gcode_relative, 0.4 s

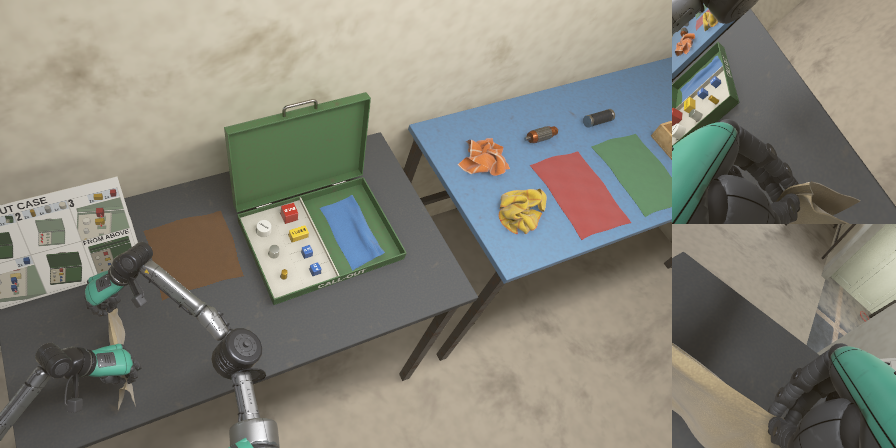R 632 -105 176, 1 0 -100, 18 98 0, 0, tips 16 44 122, 21 57 125, 4 54 125, -12 51 122, -28 53 110. L 440 -69 174, -1 -1 -100, 18 98 -1, 0, tips 16 -44 122, 21 -58 125, 4 -57 124, -13 -53 122, -28 -55 109. Base. Camera -135 -112 1637, 40 -37 -83, -53 -84 12

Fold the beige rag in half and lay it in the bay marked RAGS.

T1 G91 G1 X-0.3 Y-0.3 Z24.2
T2 G91 G1 X-0.4 Y0.7 Z27.7
